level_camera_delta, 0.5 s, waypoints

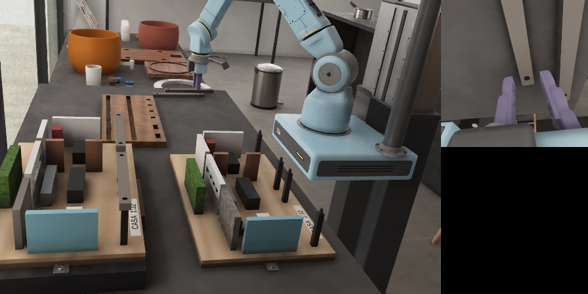R -32 463 1598, 0 100 1, -30 -1 95, 29. Base. Camera 508, 4 40 92, 99 -11 0

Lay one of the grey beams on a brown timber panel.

R438529485 B500500500
